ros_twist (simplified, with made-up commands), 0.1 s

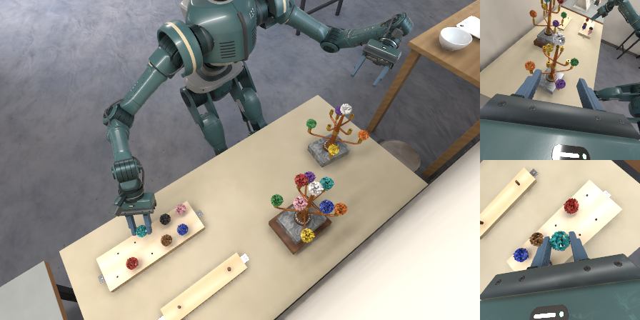R 413 -658 105, 44 -33 -84, -60 -80 0, 35. L 538 208 270, 14 -86 -49, -99 -16 1, 70. Base. Camera 834 -591 945, -42 33 -85, 65 76 -3

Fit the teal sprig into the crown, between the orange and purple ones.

right_twist: {linear: {x: 0.102, y: 0.215, z: 0.050}, angular: {x: 0.06, y: -0.06, z: 0.49}}
right_gripper: {position: 0.023}
left_twist: {linear: {x: 0.000, y: 0.000, z: 0.000}, angular: {x: 0.00, y: 0.00, z: 0.00}}
left_gripper: {position: 0.070}
cmd_vel: {linear: {x: 0.000, y: 0.000}, angular: {z: 0.00}}
